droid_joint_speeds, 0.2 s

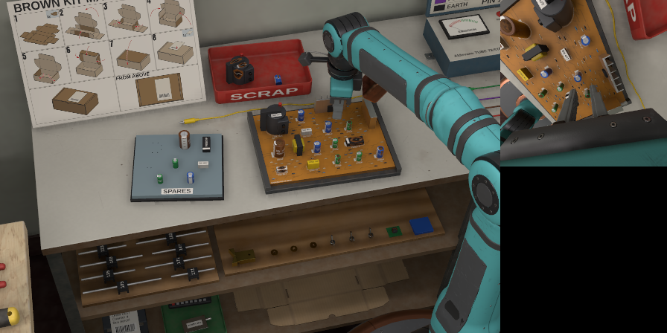R joints -16 -4 112 0 72 119, 579 145 890, 0 0 -100, 97 -24 0, 23. Camera -687 559 2287, 62 -10 -77, -16 -99 1

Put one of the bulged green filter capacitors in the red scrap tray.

[0.15, -0.06, 0.06, 0.00, 0.00, -0.15, 0.79]
